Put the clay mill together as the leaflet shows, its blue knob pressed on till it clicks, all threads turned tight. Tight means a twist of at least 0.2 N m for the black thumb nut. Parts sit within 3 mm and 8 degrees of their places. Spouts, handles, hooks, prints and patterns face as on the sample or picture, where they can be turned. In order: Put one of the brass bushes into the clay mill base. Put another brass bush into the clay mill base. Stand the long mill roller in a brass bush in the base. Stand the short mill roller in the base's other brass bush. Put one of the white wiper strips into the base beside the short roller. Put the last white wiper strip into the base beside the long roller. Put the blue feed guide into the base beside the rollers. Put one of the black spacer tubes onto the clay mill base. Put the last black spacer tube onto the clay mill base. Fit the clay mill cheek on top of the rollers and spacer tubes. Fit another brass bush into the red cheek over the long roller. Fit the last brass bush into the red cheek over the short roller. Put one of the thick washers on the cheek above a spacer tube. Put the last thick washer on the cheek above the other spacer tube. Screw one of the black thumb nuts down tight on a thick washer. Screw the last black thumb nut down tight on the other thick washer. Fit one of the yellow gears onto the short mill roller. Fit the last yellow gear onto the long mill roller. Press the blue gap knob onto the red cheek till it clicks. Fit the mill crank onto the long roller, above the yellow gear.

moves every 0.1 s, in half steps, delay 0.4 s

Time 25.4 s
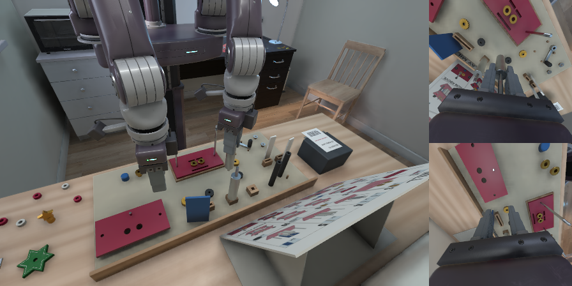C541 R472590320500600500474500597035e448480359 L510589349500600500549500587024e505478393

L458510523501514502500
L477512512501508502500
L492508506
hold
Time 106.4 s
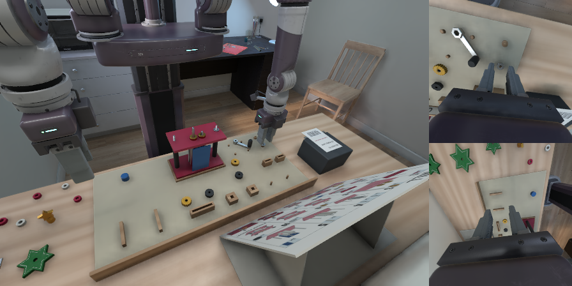C541 R445568308500600499453501588037e429467360 L549617391500600500590500543028e539491405

hold
hold
hold
L499498503499500498472
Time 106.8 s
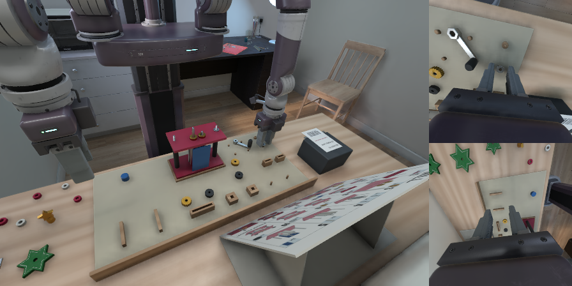C541 R445568308500600499453501588037e429467360 L549620391500600500590500543028e540494404

hold
hold
hold
L501492502
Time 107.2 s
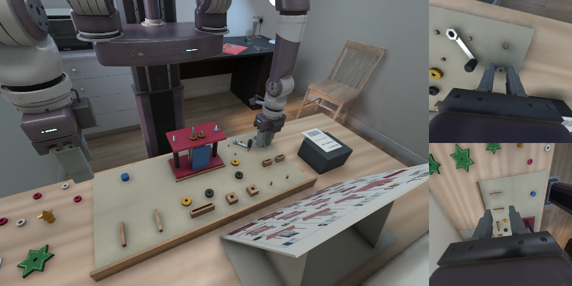C541 R445568308500600499453501588037e429467360 L549621391500600500590500543028e540495404

L501482502
L498464501
L496446500
L488428499
L478412494
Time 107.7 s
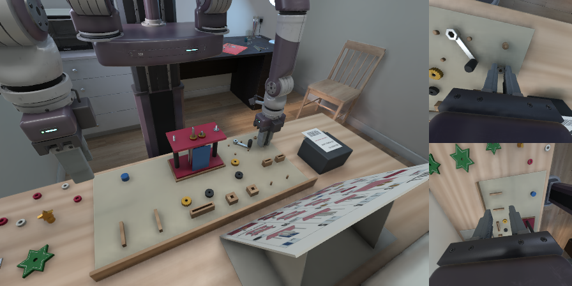C541 R445568308500600499453501588037e429467360 L549620391500600500590500543017e539494404

L461412486
L444420477501500502500
R498498501 L430434470
L419450466
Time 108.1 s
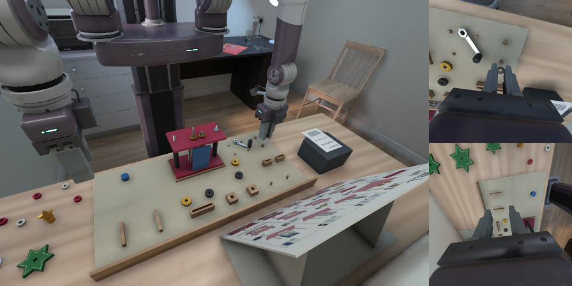C541 R445568308500600500453500588037e429467360 L548609390501600500590500543017e537484406

L413464462
L408470460
L407474462
L407476462
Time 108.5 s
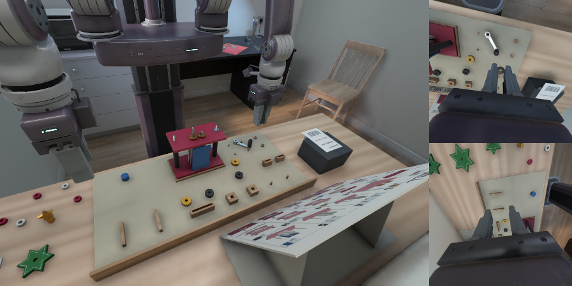C541 R445568308500600499453500588037e429467360 L537592386501600500590499544017e525469408

L406476460
L408474460
L408474460
L406476460
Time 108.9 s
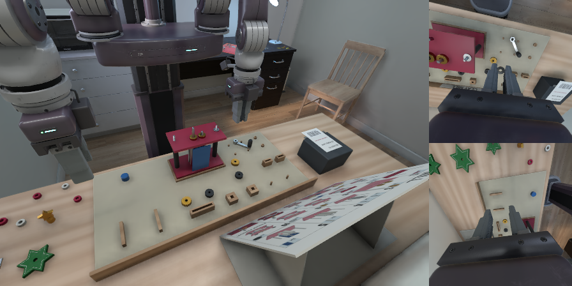C541 R445568308500600500453500588037e429467360 L518586378501600500590499544017e511465406

L406482460
L405486459
L416500463
L430516470499500503500
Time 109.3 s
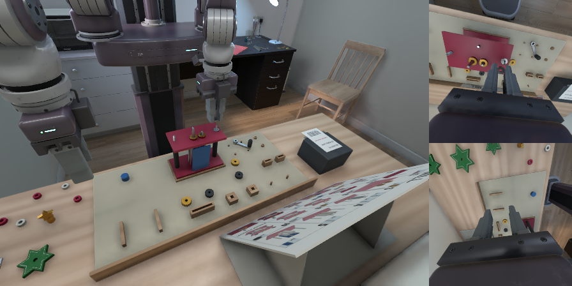C541 R445568308500600499453501588037e429467360 L499580369501600500590499544017e498463405

L453528482
L477528493
L493520499
hold
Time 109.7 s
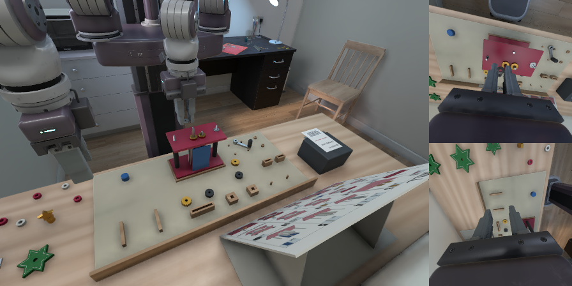C541 R444568308500600499453501588037e429467360 L480578360501600501590499544017e487465402

hold
hold
L502504504
L502510504
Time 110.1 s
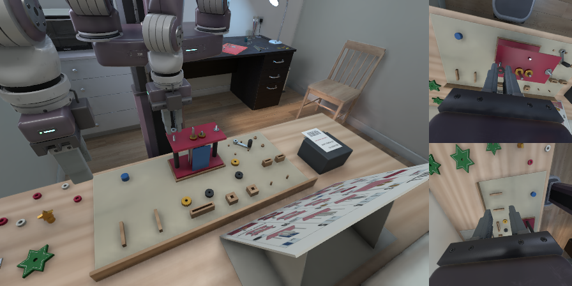C541 R444568308500600499453501588037e429467360 L473584358500600500590500544017e483470399

L502512504
L500510504
L500508504
L502506504
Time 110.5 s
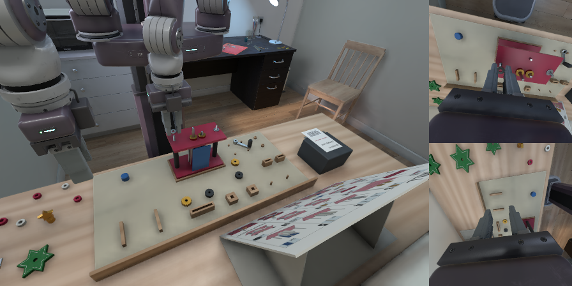C541 R444568308500600499453501588037e429467360 L473585358500600500590500544017e483471399

L501506502
L501510502
L502514504
L502516504
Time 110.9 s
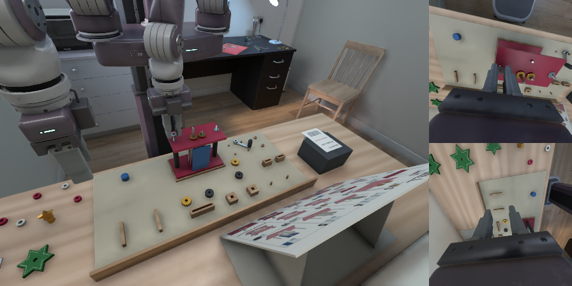C541 R444568308500600500453501588037e429467360 L473587358500600500590500544017e483473398

L502514504
L499512503
hold
L502500504
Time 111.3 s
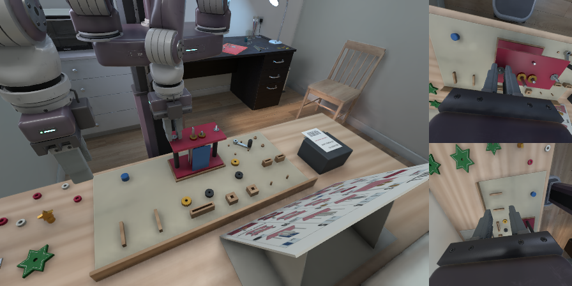C541 R444568308500600500453501588037e429467360 L473590358500600500590500544017e483474397

hold
hold
L502500504500500500510
L502500504500500500506
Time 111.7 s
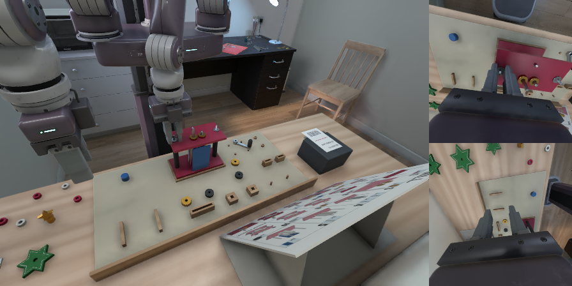C541 R444568308500600499453501588037e429467360 L473592358500600500590500544017e482476396

hold
hold
L499498503
L501488502
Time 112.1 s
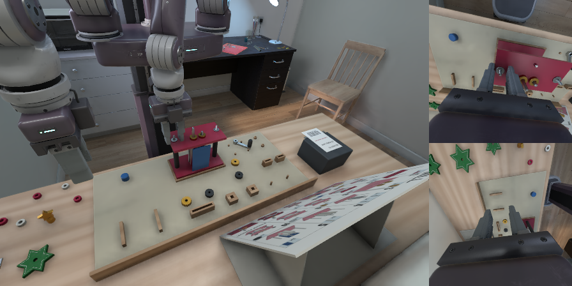C541 R444568308500600500453501588037e429467360 L473592358500600500590500544027e482476396

L502472499500498500500
L510450487500488500500
L519438474500474500500
L541460458500456500500
L558492448500440500500
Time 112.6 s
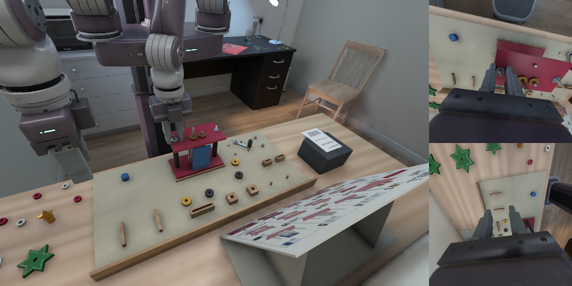C541 R444568308500600500453501588037e429467360 L473591358500600500590500544023e482476396

L575522456500434500500
L585540476500432500500
L590546500499432498500
L590548517497432499500
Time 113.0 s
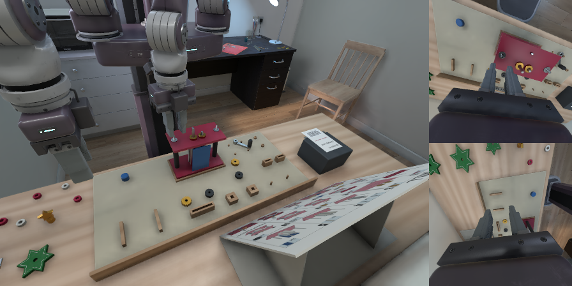C541 R444568308500600499453501588037e429467360 L477582352500600500580500560023e486471397

L588550527497434499500
L586556532499434498500
L581562530499436498500
L576568523500442500500
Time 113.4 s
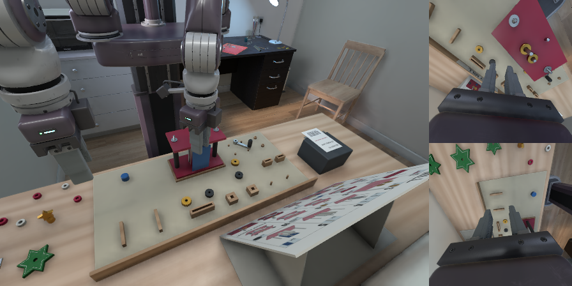C541 R445568307500600500453501588037e429467360 L494589346500600501542499591023e496479392

L560568513499456498500
L541564508499470498500
L521550504499484498500
L508534503
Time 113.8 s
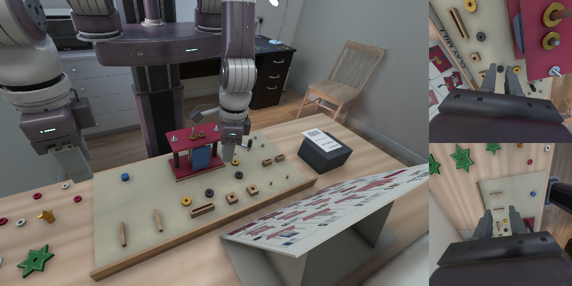C541 R444568308500600499453501588037e429467360 L513601351500600501494499600023e508486390

L501516502
hold
hold
hold
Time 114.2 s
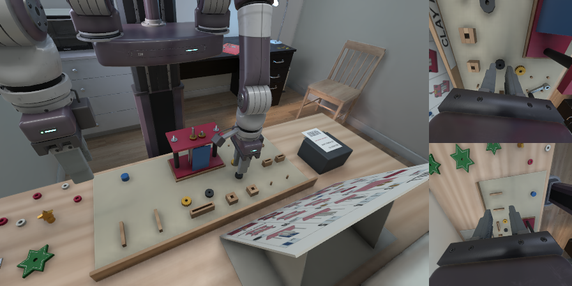C541 R445568308500600499453501588037e429467360 L522614352500600501470499595023e514497388

L502504504500500500512
L502510504
L501518502498502501500
L499524503
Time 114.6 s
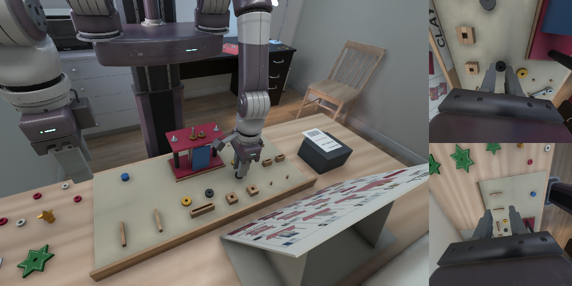C541 R444568308500600499453501588037e429467360 L522616352500600501470499595023e514499388

L499522503
L499514503
hold
hold
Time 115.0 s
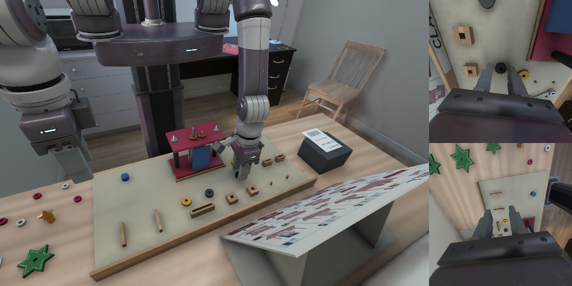C541 R445568308500600499453501588037e429467360 L522620352500600500470500596035e515501387

hold
L501498502500500500465
hold
hold
hold
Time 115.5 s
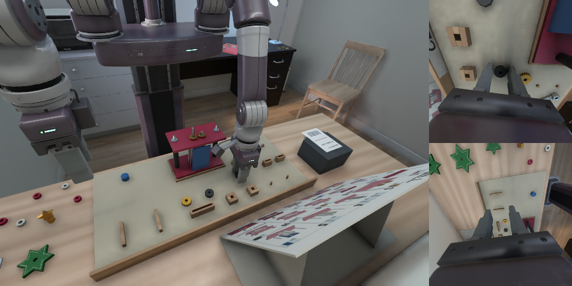C541 R445568308500600499453501588037e429467360 L522622353500600500470500596035e515504387

L499492503
L499480503
L501460502
L502438504
L498416505
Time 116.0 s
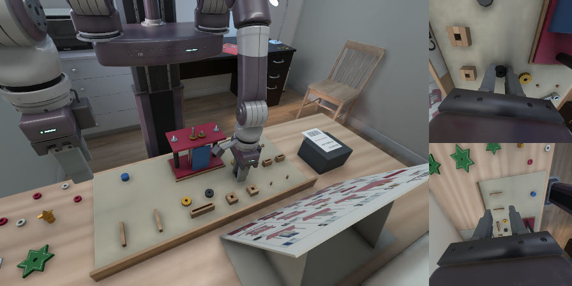C541 R445568308500600499453501588037e429467360 L522622352500600500470500596024e515504387

L495398509502496499500
L487394515502490499500
L478394525501480502500
L461410541501468502500
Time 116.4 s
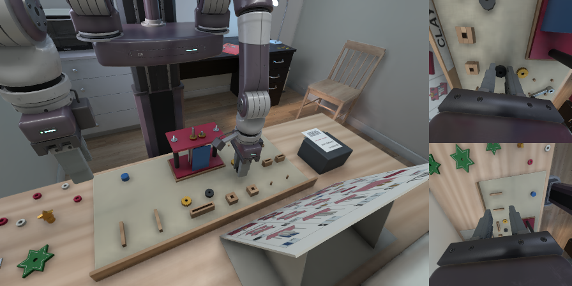C541 R445568308500600500453500588037e429467360 L522615352500600500470500596024e515497388

L442432556503452501500
L434458564503446501500
L438474562501446502500
L450490550501458502500
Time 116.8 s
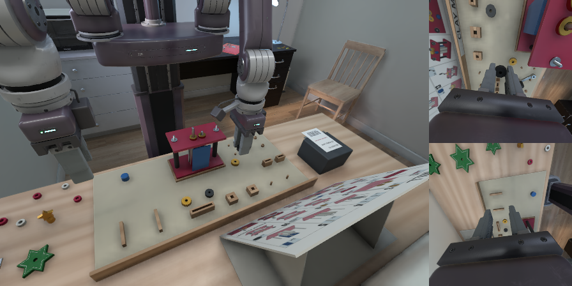C541 R444568308500600500453500588037e429467360 L520593355500600499463501593024e512478395

L467500534503472501500
L482504519502484499500
L492502508
hold
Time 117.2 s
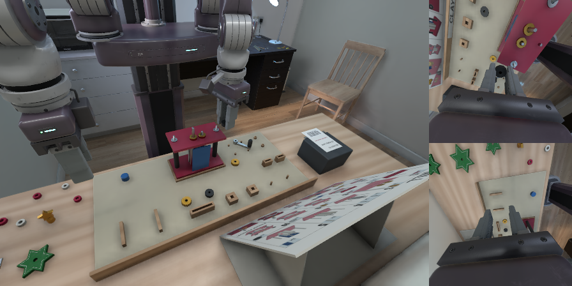C541 R444568308500600500453500588037e429467360 L507582367500600499432501573024e504465404

hold
L501504502498500501500
L501512502
L501516502
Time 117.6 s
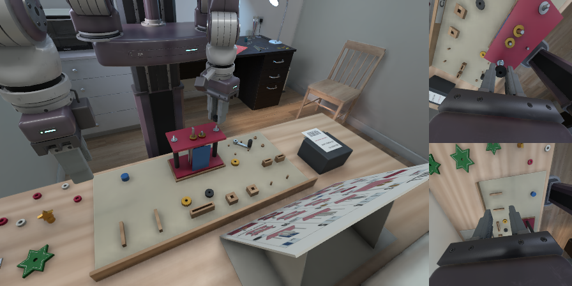C541 R445568308500600500453500588037e429467360 L503583372501600500422500563024e501463405

L501514502
L499512503
L499510503
L499510503
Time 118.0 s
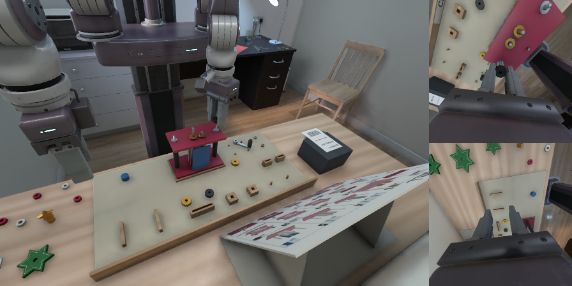C541 R444568308500600499453501588037e429467360 L503584372500600500423500563024e501464405

L502512504
L502516504
L501518502
hold
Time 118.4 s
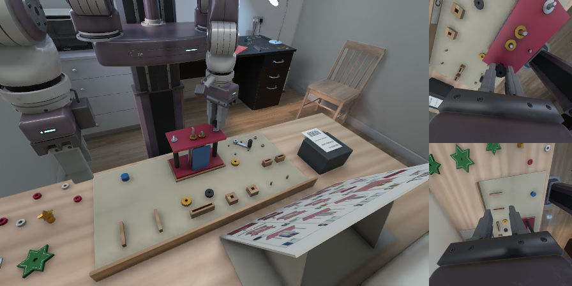C541 R444568308500600499453501588037e429467360 L503587372500600500422500563024e501466403

L499502503498500501500
hold
hold
L499502503500534500500
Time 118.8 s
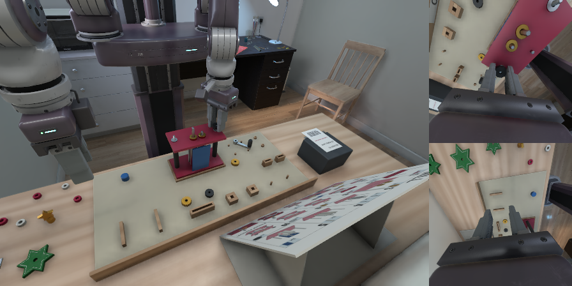C541 R445568308500600500453500588037e429467360 L503590372500600500423500563024e501468402

L499502503500570500500
L499502503500594500500
L499500503500606500500
L499500503497612499500
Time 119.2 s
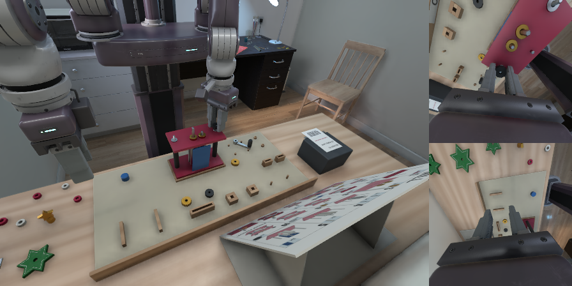C541 R445568308500600499453501588037e429467360 L503590372500600500424500565024e501468402

L499500503497614499500
L499500503499614498500
L498500501499616498500
L498500501499614498500
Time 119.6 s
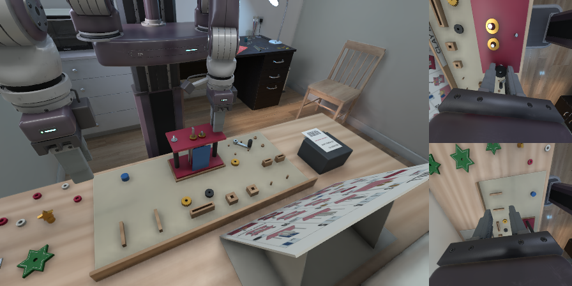C541 R445568308500600499453501588037e429467360 L503590372500600500485500599024e501469402

L498500501499612498500
L498500501499612498500
L498500501499614498500
L498500501499614498500
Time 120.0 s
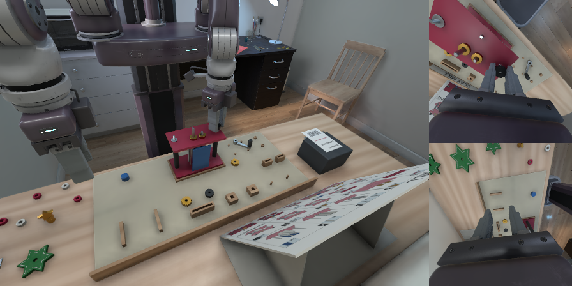C541 R445568308500600499453501588037e429467360 L503590372500600499564501576024e501469402

L498500501499614498500
L498500501499614498500
L498500501499612498500
L498500501497612499500
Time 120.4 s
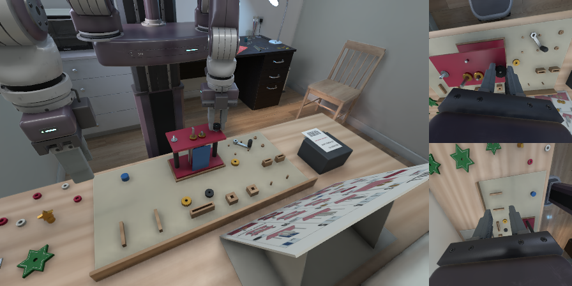C541 R445568308500600499453501588037e429467360 L503590372500600500600501504024e501469402

L498500501497614499500
L498500501497616499500
L498500501497614499500
L498500501497612499500
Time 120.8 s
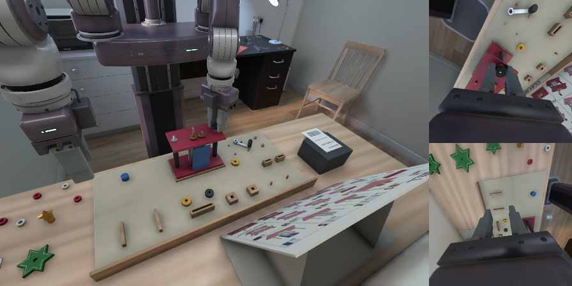C541 R445568308500600499453501588037e429467360 L503590372499600500570500429024e501469402

L498500501497614499500
L498500501497614499500
L498500501497614499500
L498500501497614499500
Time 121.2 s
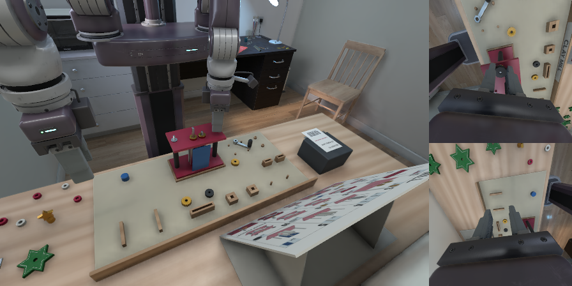C541 R445568308500600499453501588037e429467360 L503590372499600500494500400024e502469402

L498500501497606499500
L499500503498566501500
L499500503498524501500
hold
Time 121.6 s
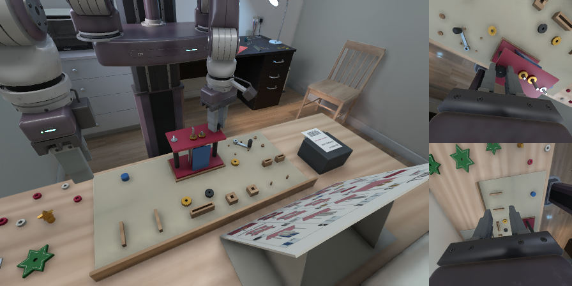C541 R445568308500600499453501588037e429467360 L503590372500600500421500438024e501469402

hold
L499500503500468500510
L499500503500432500508
L498498501498406501500
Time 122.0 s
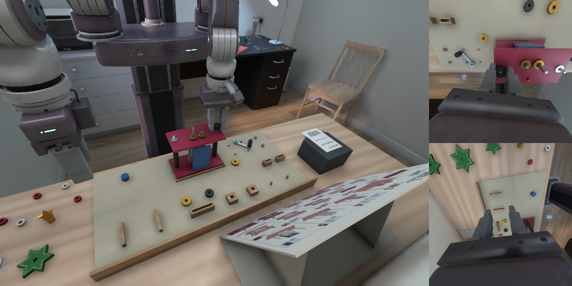C541 R445568308500600499453501588037e429467360 L503590372500600500404500474024e501469402

L498498501498394501500
L501498502501390502500
L502498504501390502500
L501498502500386500500
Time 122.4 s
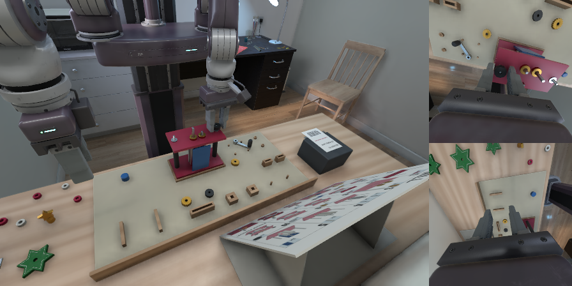C541 R444568308500600499453501588037e429467360 L503590372500600500417500444032e501469402

L499498503500388500500
L499498503501388502500
L501498502501388502500
L501500502500386500500
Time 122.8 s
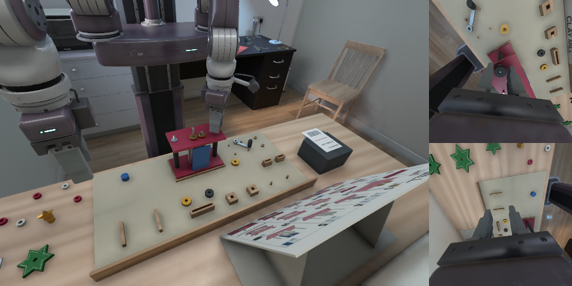C541 R445568308500600499453501588037e429467360 L503590372500600500485499401032e501469402

L501500502500388500500
L500498504501388502500
L501498502501386502500
L501498502500388500500
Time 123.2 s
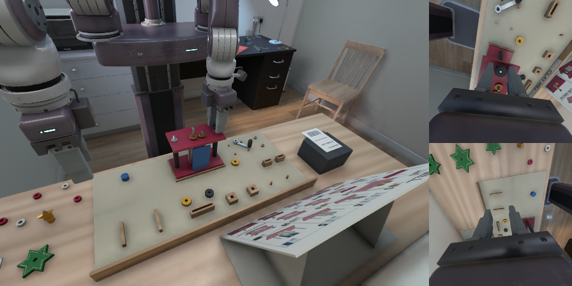C541 R444568308500600499453501588037e429467360 L503590372500600500564500423032e501469402

L501498502500388500500
Re501504497 L499498503498388501500e501496493
L499500503499386503500
L500500504501390502500
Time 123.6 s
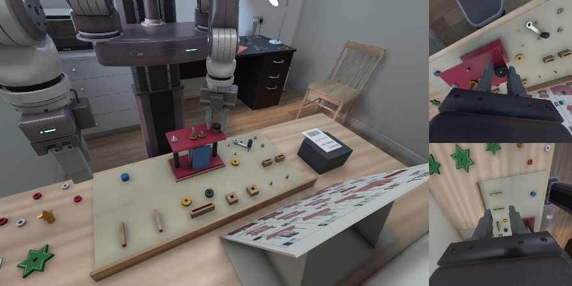C541 R444568308500600499453501588037e429467360 L503590372500600500600500496032e501469402

L502498504501390502500
L501498502500388500500
L501498502500388500500
L499498503500388500500
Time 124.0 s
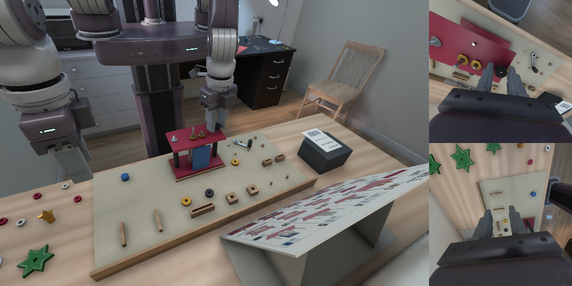C541 R444568308500600499453501588037e429467360 L503590372499600499569501572032e501468401

L499498503501388502500
L499500503499388503500
L502500504498394501500
L502498504500434500500
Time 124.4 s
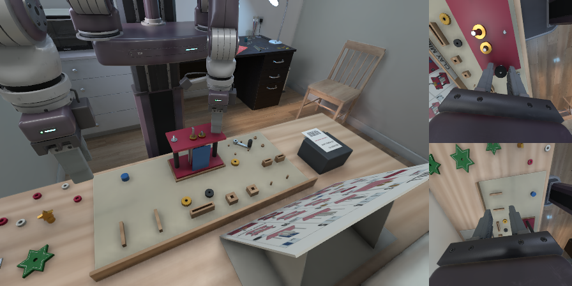C541 R445568308500600499453501588037e429467360 L503590372500600500493500600032e501468401

hold
L501498502500498500500
hold
hold
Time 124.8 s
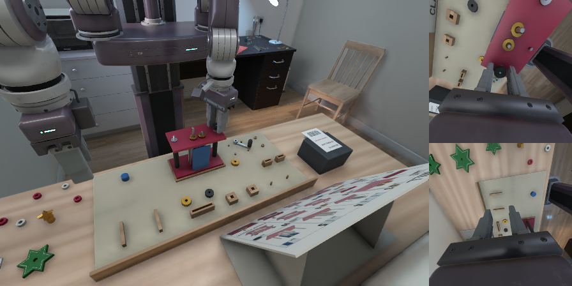C541 R445568308500600499453501588037e429467360 L503590372500600499425500567032e501468401

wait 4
L502500504500532500468
L502500504499568498500
L499498503499592498500
L499498503500606500500
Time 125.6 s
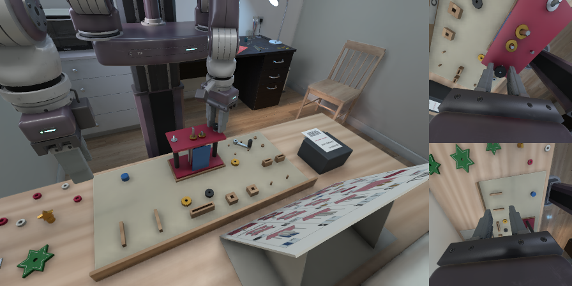C541 R444568308500600499453501588037e429467360 L503590372500600500423500564032e501468401

L499498503500612500500
L501498502499612498500
L501498502499610498500
L501498502499610498500
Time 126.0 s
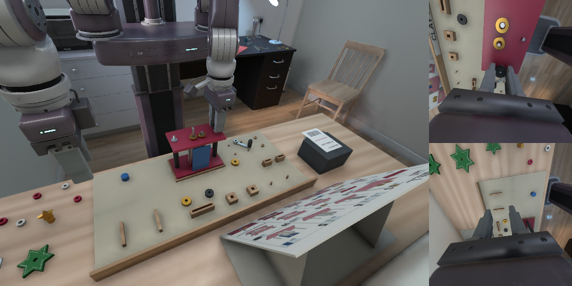C541 R445568308500600500453501588037e429467360 L503590372500600500466500594024e501468401

L501498502500612500500
L501498502500612500500
L501498502497612499500
L499498503497612499500
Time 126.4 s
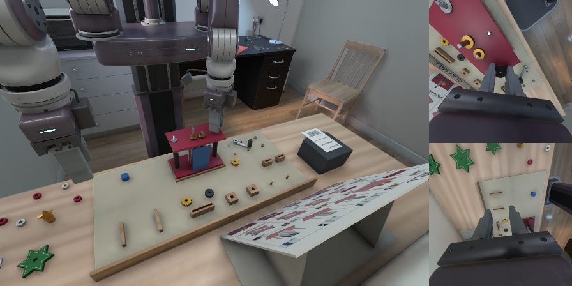C541 R444568308500600499453501588037e429467360 L503590372500600500547500588024e501469401

L499498503499614498500
L499498503500614500500
L499498503499612498500
L499498503499612498500
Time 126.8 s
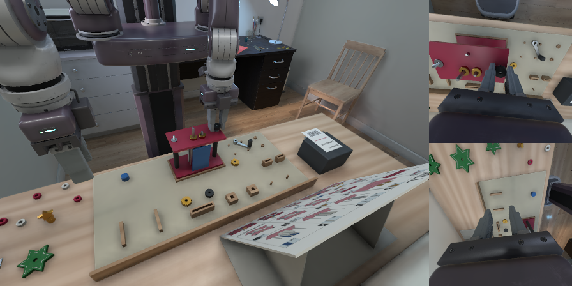C541 R444568308500600499453501588037e429467360 L503590372500600499597500525024e501469401

L499498503499612498500
L499498503499612498500
L499498503499612498500
L499498503499614498500
